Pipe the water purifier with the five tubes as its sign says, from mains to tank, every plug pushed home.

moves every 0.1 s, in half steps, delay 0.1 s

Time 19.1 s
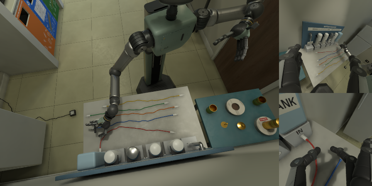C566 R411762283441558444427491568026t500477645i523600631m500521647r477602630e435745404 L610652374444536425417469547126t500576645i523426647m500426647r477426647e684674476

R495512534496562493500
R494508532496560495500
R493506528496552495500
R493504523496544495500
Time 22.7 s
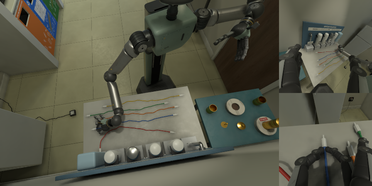C566 R403782294423562487484501599001t500488644i523590639m500506646r477605627e431736387 L610652375444536425417469547126t500576645i523426647m500426647r477426647e684674476

hold
R496512508
R496502508502500499500
R496492508502494499500t500520490r500494505
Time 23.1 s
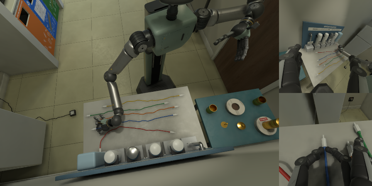C566 R403782295423563487484500599001t500488644i523584643m500506646r477604627e431736387 L610652374444536425417469547126t500576645i523426647m500426647r477426647e684674476

R498478505501488502500i500505497r500494505
R501462502501476504500r500494505
R506456500503464503500t500515494m500478488r500494505
R516464497506456504500t500509496i500502499m500486493r500494505
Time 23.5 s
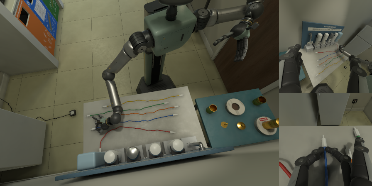C566 R403777295424562481474498597001t500488644i523586642m500506646r477598633e428735391 L609652374444536425417469547126t500576645i523426647m500426647r477426647e684674476

R523474492504452507500r500493505
R526482489504450507500t500510496m500484492r500493504
R525484487506448504500m500485493r500493504
R525482487506446504500m500484492r500493504
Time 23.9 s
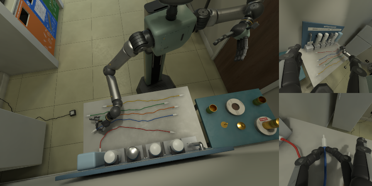C566 R407771293432560458442492581002t500487645i523588641m500507646r477590638e429740404 L610652374444536425417470547126t500576645i523426647m500426647r477426647e684674476

R525482487504446507500t500513494m500481490r500493504e579568551
R527484486504448507500t500515493m500478488r500494503e581556532
R528486484504446507500t500517492m500475486r500494503e584550509
R532490483504446507500t500519491m500473484e576540487
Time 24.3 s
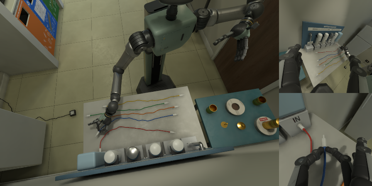C566 R413767289450559437416485553002t500487645i523588641m500507646r477582643e445754414 L610652374444536425417469547126t500576645i523426647m500426647r477426647e684674476

R534494482506446504500t500520490m500470481e557524468
R535498479506446504500e529506456
R539500478506448504500
R549506477506456504500
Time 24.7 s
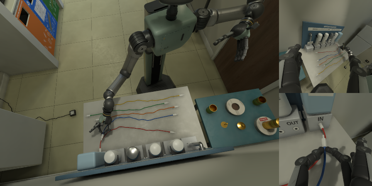C566 R420766284475560424403479515001t500488644i523588641m500506646r477578645e457760408 L610652374444536425417469547126t500576645i523426647m500426647r477426647e684674476

R559514475504466505500
R561520475503480501500t500518491m500474484r500499501
R559520475t500512495m500482491r500498501
R540516476t500509496m500486493
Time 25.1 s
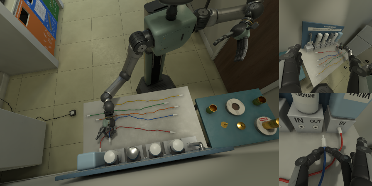C566 R432769278493562422404476490001t500488645i523588641m500506646r477578645e457759402 L610652374445536425417469547126t500576645i523426647m500426647r477426647e684674476

R521510476r500499500
R506502485
Rr500501500
hold
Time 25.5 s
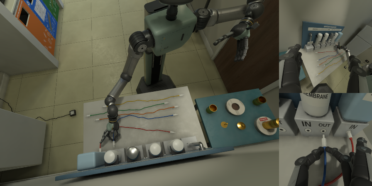C566 R438772273493562422403476489002t500487645i523588641m500507646r477576646e459759400 L610652374444536425417469547126t500576645i523426647m500426647r477426647e684674476

hold
hold
R500500494501498502500
R501500485501496502500
R502500480
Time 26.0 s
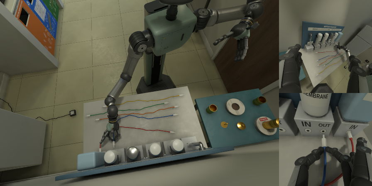C566 R438772272493562422404476489002t500487645i523588641m500506646r477577646e459759399 L610652374444536425417469547126t500576645i523426647m500426647r477426647e684674476

R502500482
R502498482
R504496482
R504498482
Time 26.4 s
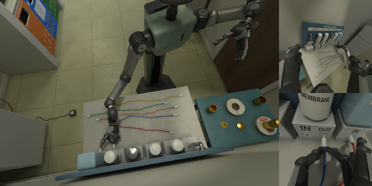C566 R438772268494563422404475488002t500487645i523588641m500506646r477577646e458758395 L610652374444536425417469547126t500576645i523426647m500426647r477426647e684674476

R506498479t500512495m500483491
R507502472t500514494m500480489r500500499
R509504471t500516493m500477487
R510502467t500516492m500475486
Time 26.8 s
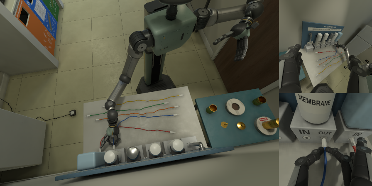C566 R439772265494563423404475488001t500488644i523588641m500507646r477577646e458757393 L610652375444536425417470547126t500576645i523426647m500426647r477426647e684674476

R510500463t500514494i500501499m500477488r500502499
R506502468t500512496i500503498m500480491r500504499
R505502471t500507498m500486495r500507497
R502502482t500504499i500503497m500492497r500508496
